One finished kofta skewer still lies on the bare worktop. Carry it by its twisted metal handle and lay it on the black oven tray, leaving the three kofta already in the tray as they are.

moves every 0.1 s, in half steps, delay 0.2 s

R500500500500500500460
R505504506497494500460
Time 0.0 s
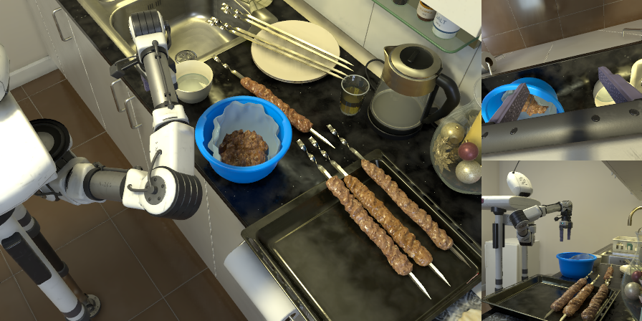C556 R448738456500600501439499580110e466704371

R514510518494486501460
R528520536487474500460
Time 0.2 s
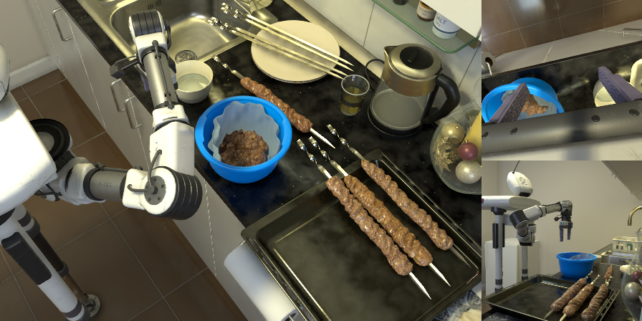C556 R448738456500600501439499579109e466704371

R545526553483460500460
R558532570480448497467
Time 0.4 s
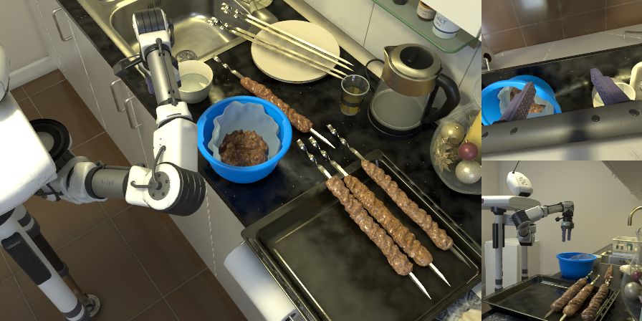C556 R450739458500600498434501575080e467705373

R568534580478442496500e531510613
R573532586476440495500e522506618
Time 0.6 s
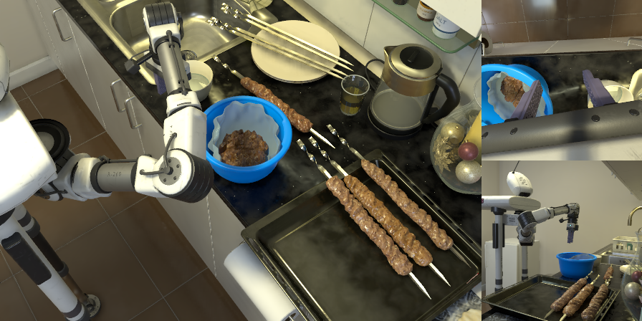C556 R455742464500600491423506564058e471705381

R578530590476438495500e504486612
R579528591478438493500e495484611
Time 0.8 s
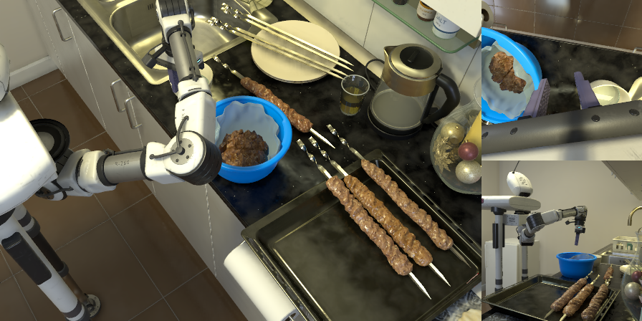C556 R462745473504599484412511546040e474707393

R579524591476438492500e492496611
R576522592473438493500e491510616
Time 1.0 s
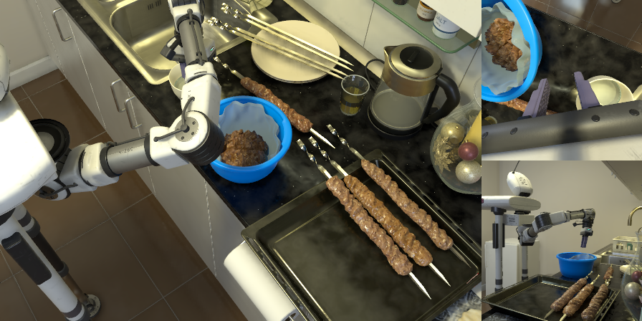C556 R472749484511596476403516520040e475705410

R571524592472440491500e484514615
R565522590469442492500e475514614
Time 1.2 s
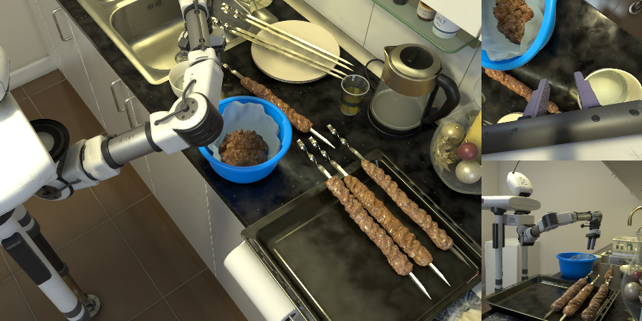C556 R477751491517594471402519503040e474706416

R557520587464444491500e466516617
R548520583457448491500e453512617
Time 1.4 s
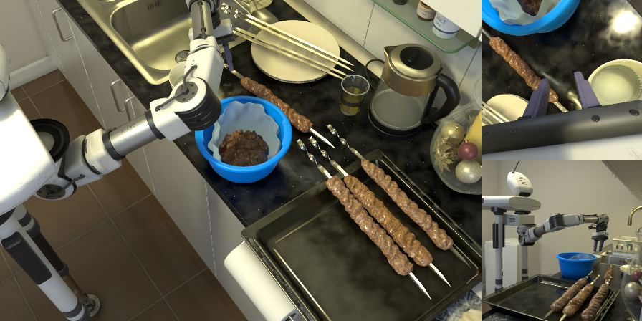C556 R484753501526591466404520481040e473707428

R533520577453454490500e440508618
R518516566451460489500e432504609
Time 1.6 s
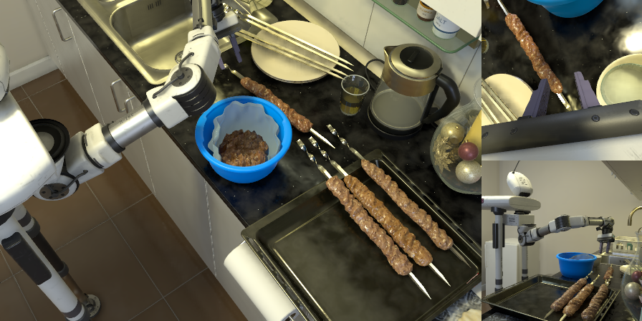C556 R490755509535585460410518460040e470709440

R503512552452468487500e427504598
R496508539460476487500e436504577
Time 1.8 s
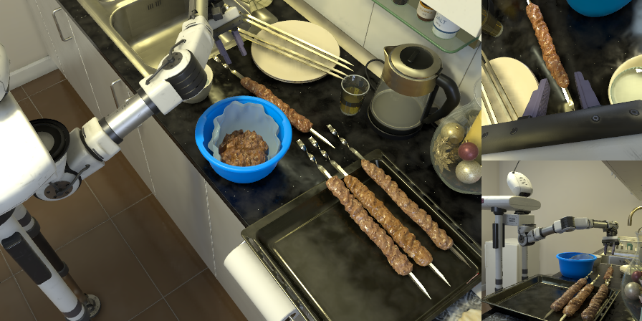C556 R493758517544576452418512444040e464710452

R491506526469484492500e449502555
R493502512482492494500e469500532
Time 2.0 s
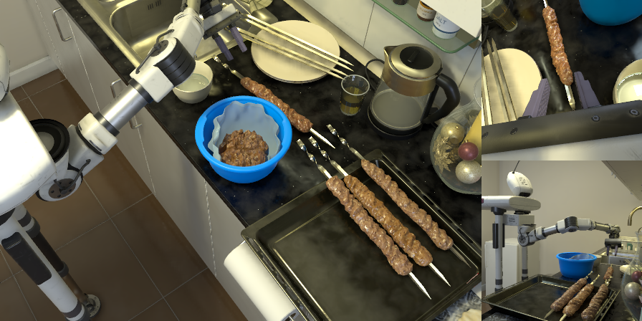C556 R493759521552566445424505435040e456711462

R496500505492496497500e486498512
hold
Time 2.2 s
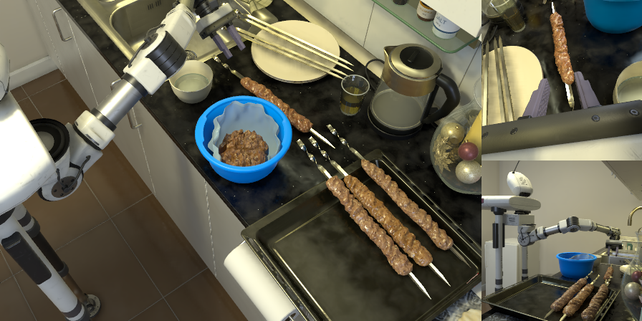C556 R492760524556559442428500431040e451711468

hold
R500502500
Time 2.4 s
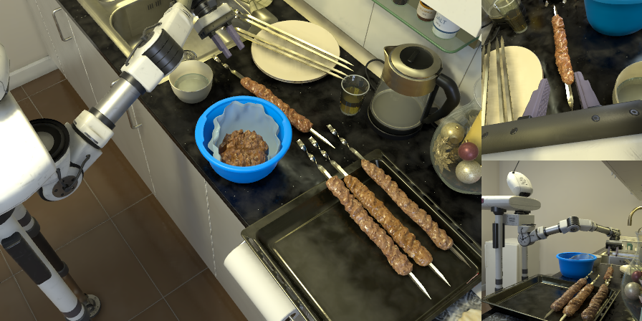C556 R492760524557557441428500430040e449711470

R501512498
R501524498
R500542497
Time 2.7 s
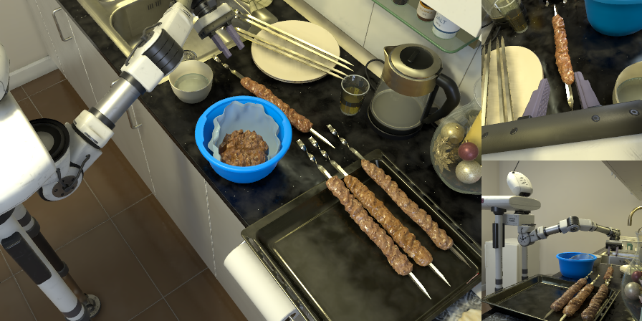C556 R492760524557557441428500430040e449711470

R500554497
R501564496
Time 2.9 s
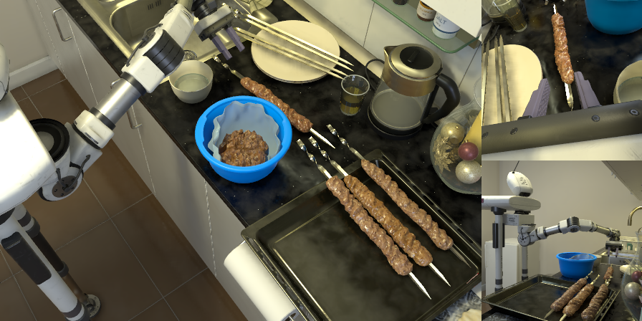C556 R492762524557557441428500430040e450712470

R501564498e504528505
R501556498e501524508
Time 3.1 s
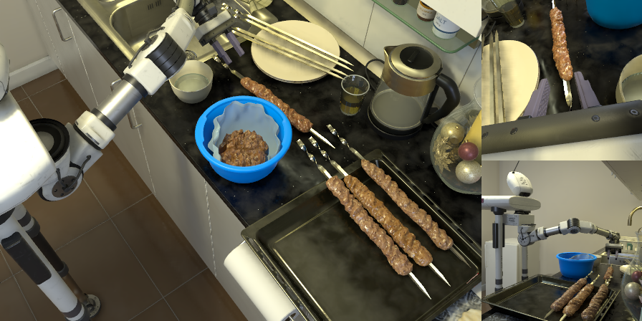C556 R492767524557557441428500430040e451715470

R498542499
R498530499
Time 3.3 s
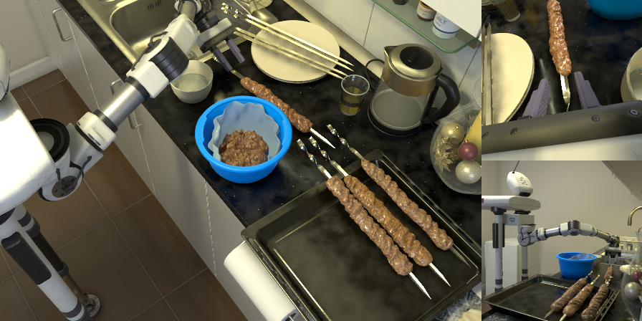C556 R492774523557557441428500430040e451718471

R500520500
R500510500
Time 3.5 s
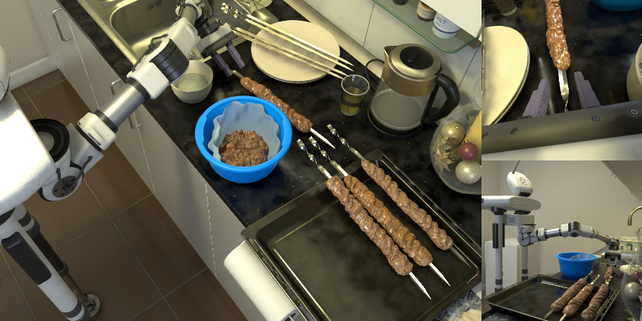C556 R492779523557557441428500430040e451720471

R500504500
hold
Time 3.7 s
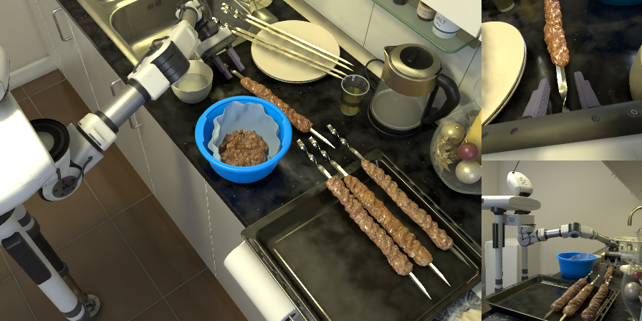C556 R492781523557557441428500430040e452721472

hold
R500500500500500500460
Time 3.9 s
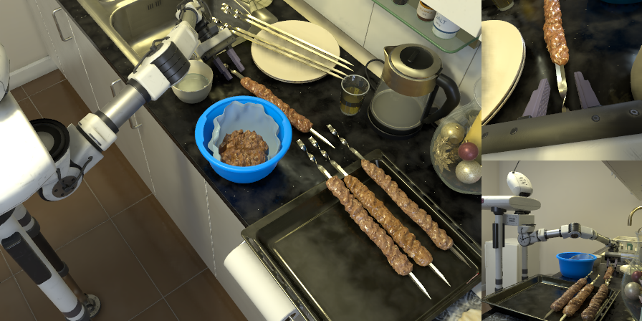C556 R492781523557557441428500430040e452721472

hold
hold
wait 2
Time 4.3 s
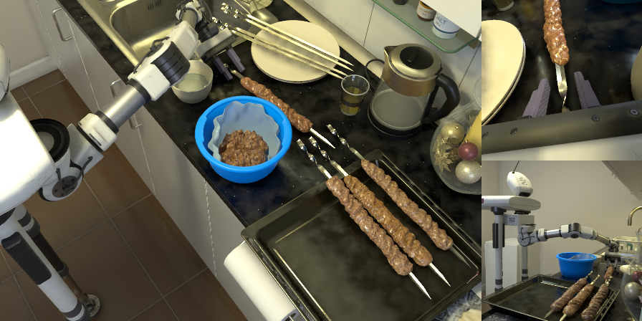C556 R492781523557557441428500430030e452722472

hold
hold
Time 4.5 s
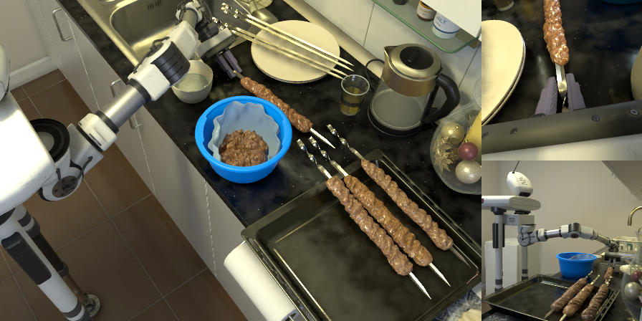C556 R492781523557557441428500430012e452722472

hold
R500494500
R500484500
R500472500
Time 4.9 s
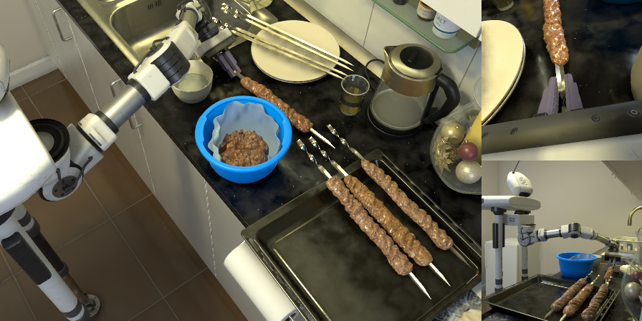C556 R492781523557557441428500430012e452722472

R501464498
R500450497
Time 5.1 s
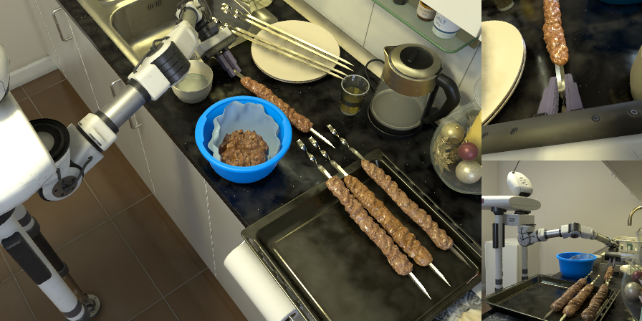C556 R492780523557558441428500430012e452721471

R498436496e493462492
R496426495497502498500e487458490
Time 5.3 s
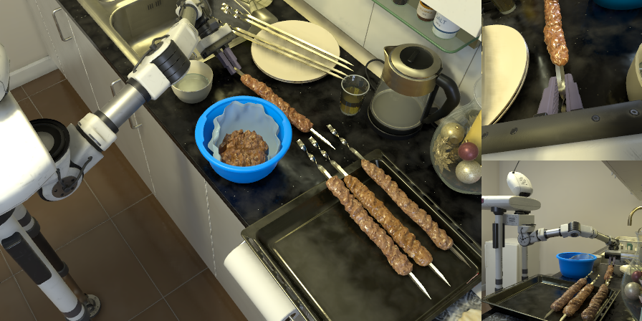C556 R492777523557558442428500430012e452719471

R497424498e484462495
R498436499e486470495
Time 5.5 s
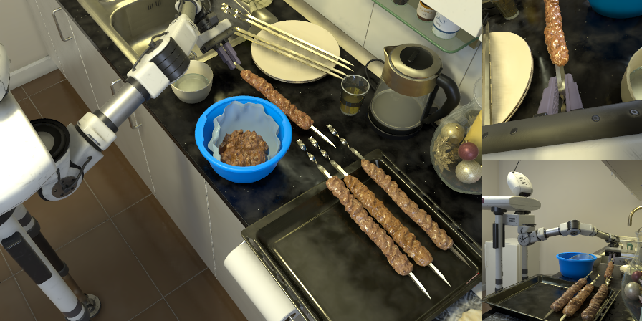C556 R492769523557559442428500430012e451713469

R500452500e488476496
R501470498e491486498
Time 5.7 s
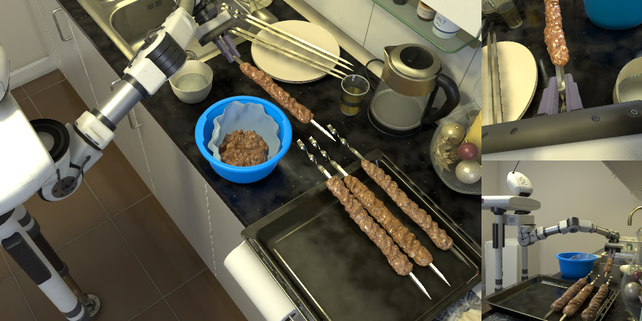C556 R491763522556558441428500431012e451711469

R500484500
hold
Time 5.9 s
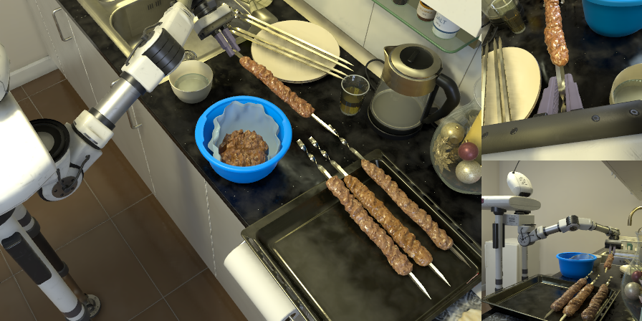C556 R491758522556558441428500431012e450709468

hold
hold
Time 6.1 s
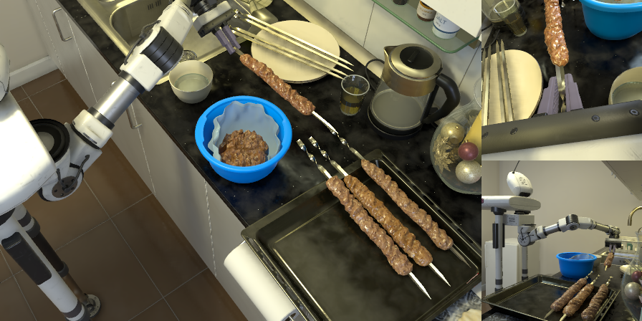C556 R491757522556558441428500431012e449708468

R513494492495498496500
R528488483
R545482469496496495500
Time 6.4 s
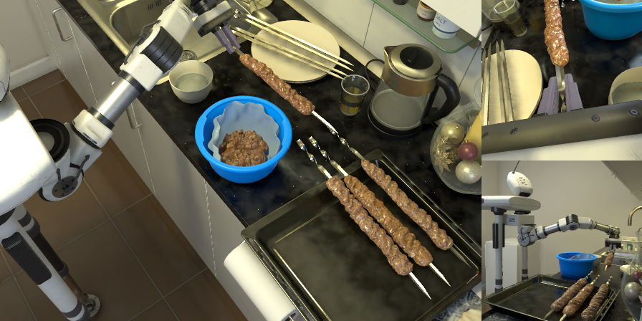C556 R491757522556558441428500431012e449708468

R557476457496496495500
R568472441495494496500
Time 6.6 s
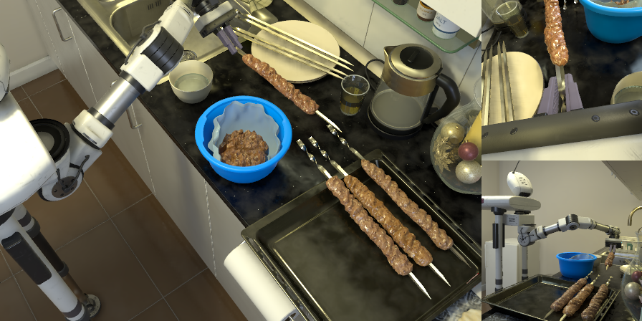C556 R495755520558557441429500430012e451706465

R572468429497494498500
R574468418498492499500
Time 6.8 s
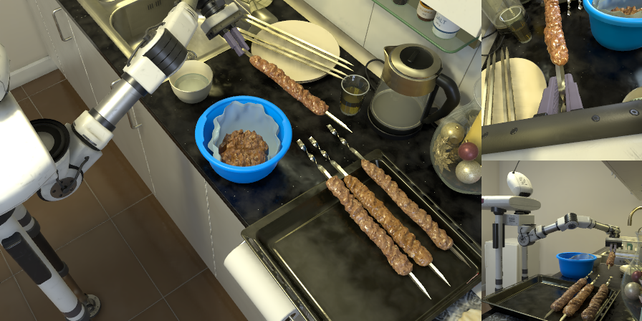C556 R499754517559556442430500429012e453705463

R566468412499492502500e540468403
R555470402499494502500e543478392
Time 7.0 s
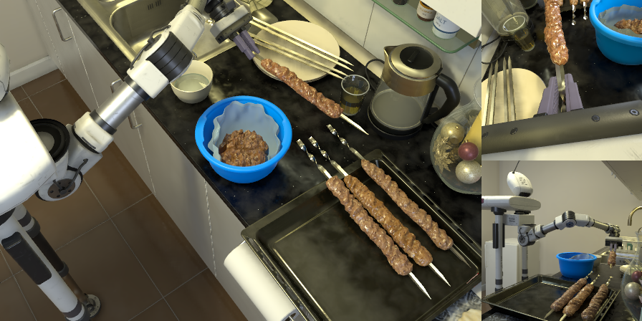C556 R507751510561556444432500427012e457701456

R545474396500494503500e541484381
R533478392502494504500e536490375
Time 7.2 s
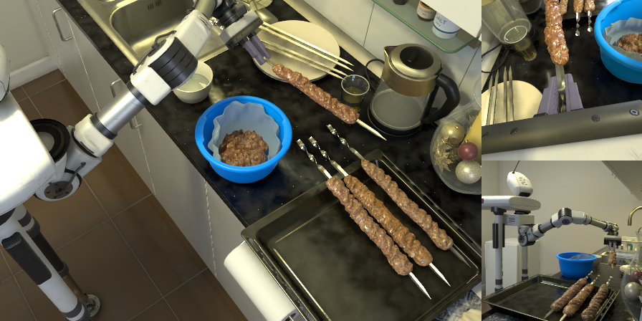C556 R514748501562557446435500424012e461698446

R521480391504496505500e533504368
R508484389504498505500e522506369
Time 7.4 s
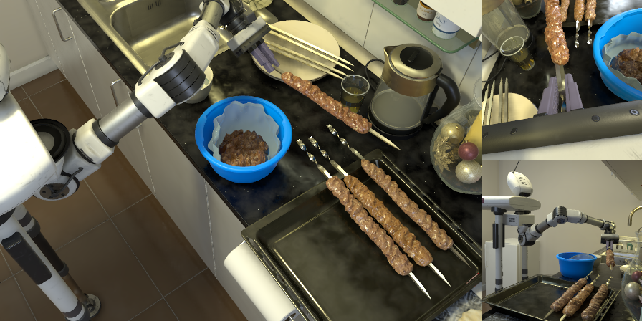C556 R519745491563558449437500422012e465696434

R500486386501498506500e505498372
R492488387499496504500e500504373
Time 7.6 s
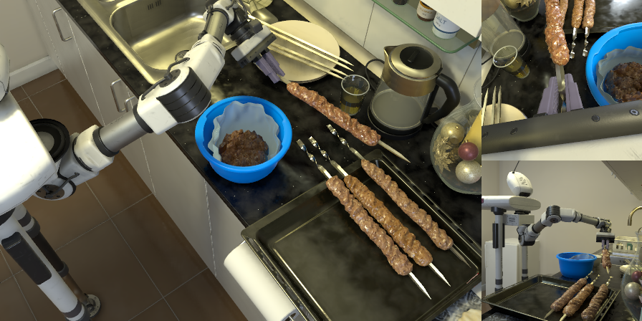C556 R521743480563561452439500421012e469696420

R485490386500498503500e490504376
R480494386500500503500e477498381
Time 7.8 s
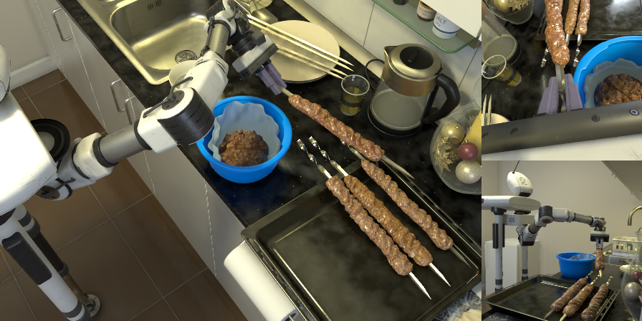C556 R521742468562563454440500420012e470696407

R476494385e463490385
R472496387e457490391
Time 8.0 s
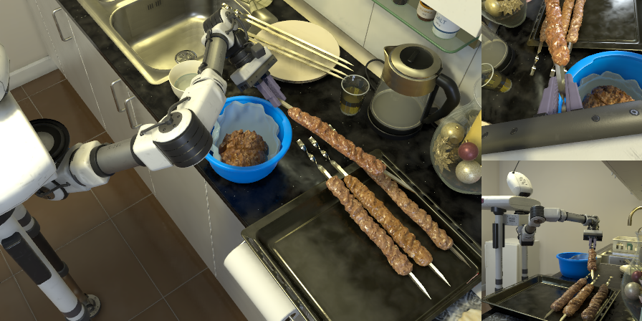C556 R520741456562564455442500419012e469697394

R471500389498502499500e459512390
R471504389e465538389
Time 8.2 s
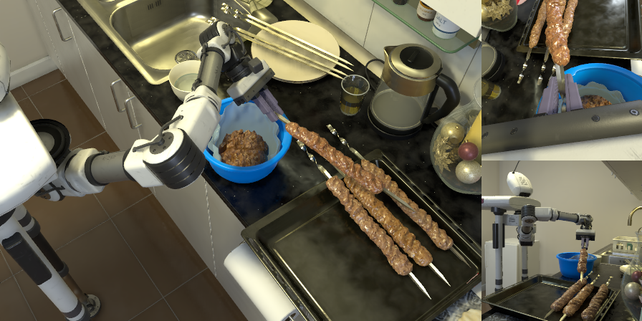C556 R518740445562565456442500419012e466696382

R472506387499504502500e461548389
R471508389499504502500e447538396
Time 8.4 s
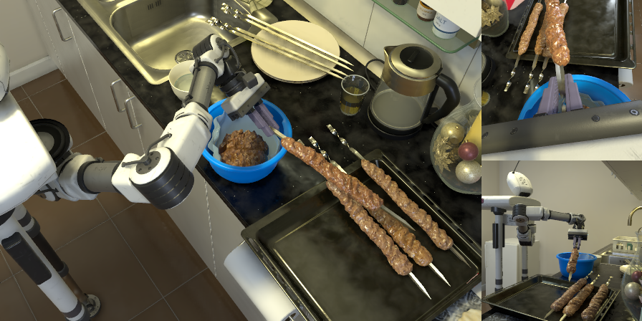C556 R515740433562565456442500419012e461697371

R473512393500506503500e437530404
R476516405504504505500e435526417
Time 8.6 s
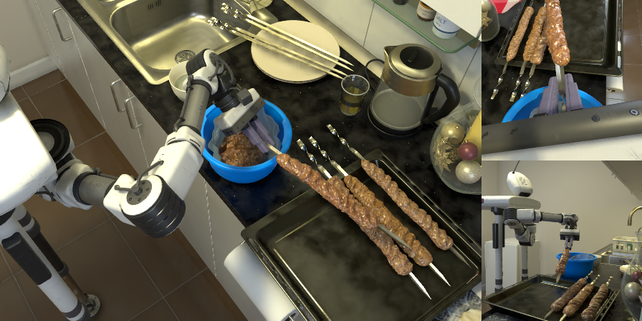C556 R512740422561566456441500419012e458702359

R481516421506504509500e443526433
R484514444506502509500e455524449
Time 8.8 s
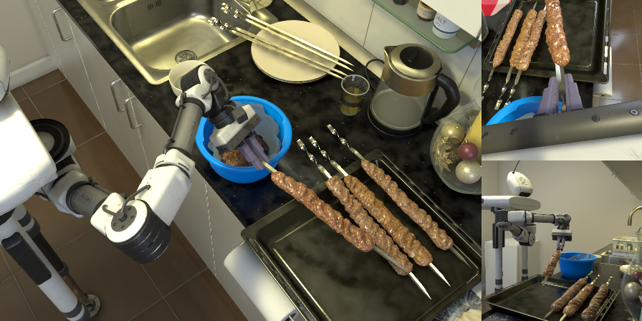C556 R509742410560567456440500420012e451706349

R489512462504502508500e469518467
R494506481e483508482
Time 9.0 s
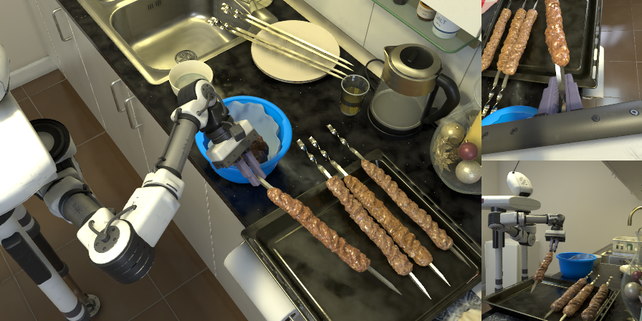C556 R507744402557571457440500420012e445709342

Re492502494
hold
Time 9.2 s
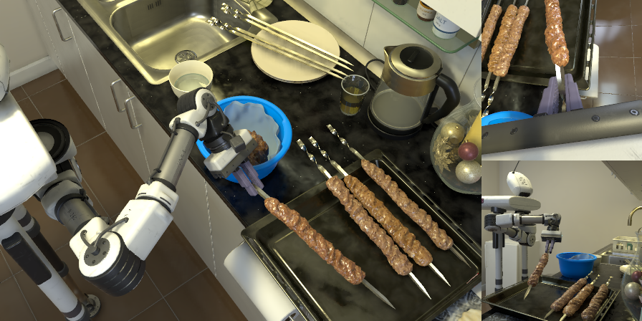C556 R506745397554574459439500421012e442711338

hold
R503508500
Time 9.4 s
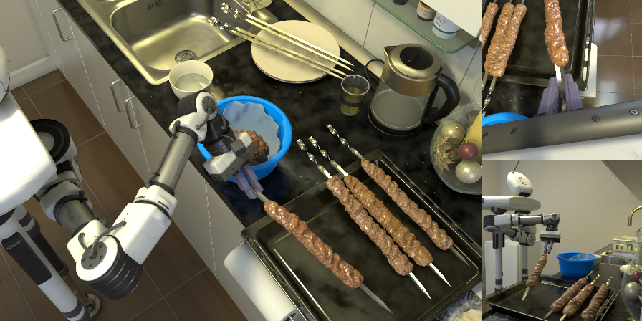C556 R506745396553574459439500421012e441711337

R506520499
R512530501498498499500
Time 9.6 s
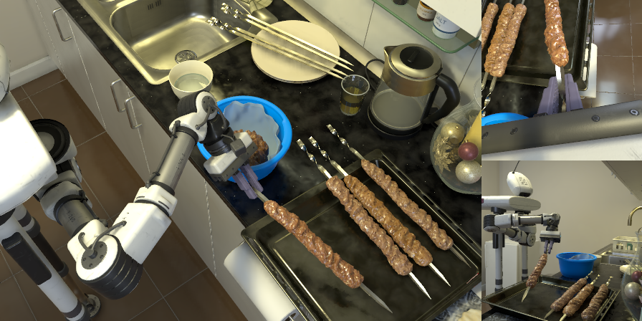C556 R506745397553574459439500421012e441711337

R514536501500498500500e506512499
R510540500505500506500e498500499
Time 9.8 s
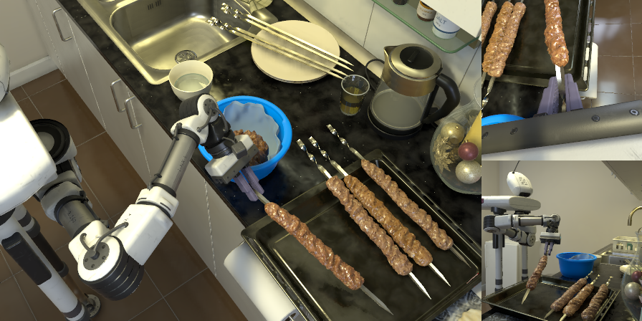C556 R507748396553574459439500421012e442712337

R502542504512502514500e494492498
R495540506518500523500e496508492
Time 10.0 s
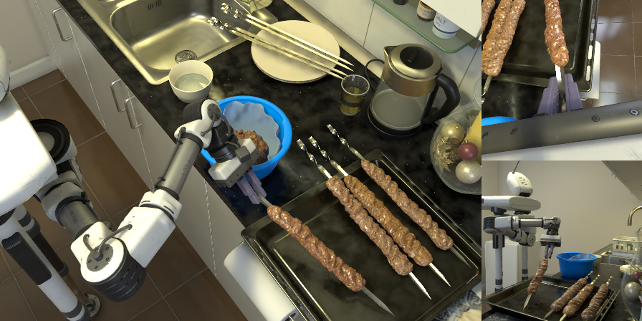C556 R508752397553575460440500420012e442714337

R492540507521500528500e501528488
R491538506525500531500e503536490
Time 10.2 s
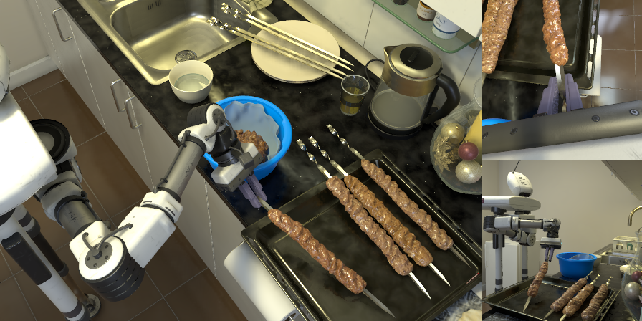C556 R508756397549579463439500421012e442713337

R491536506523500529500e504538491
R492534507523500529500e506540492
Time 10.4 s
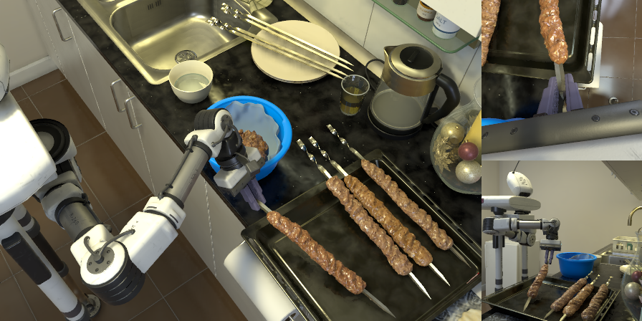C556 R507761398538588471439500420012e442717336

R492534507522502531500e508540493
R492536507522502531500e508538496
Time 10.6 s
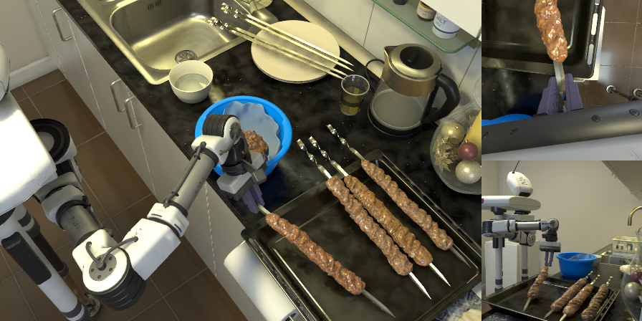C556 R507764398532592476440500420012e442719335

R492538504521500528500e506544495
R495536504521500525500e505540496
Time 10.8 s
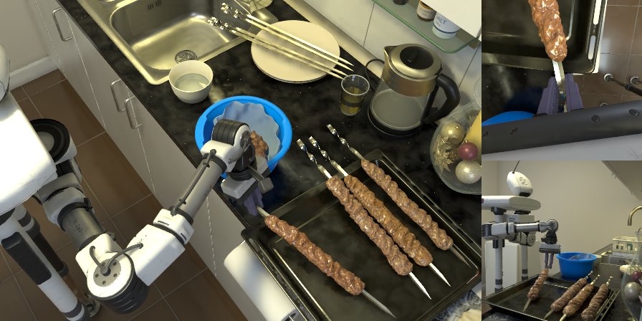C556 R506767399522596483439500421012e443723335

R495534504516500522500e506530499
R496526502509500514500
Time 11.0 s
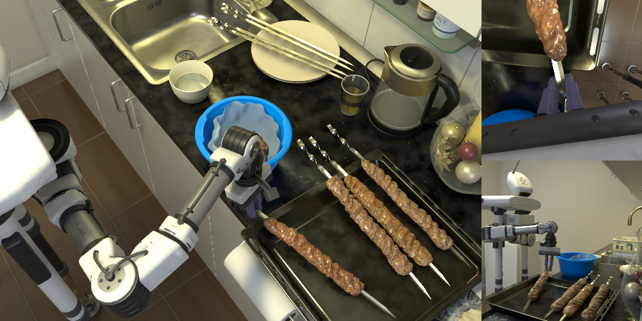C556 R505771399512599491439500420012e444727335

R497518500505500506500
hold
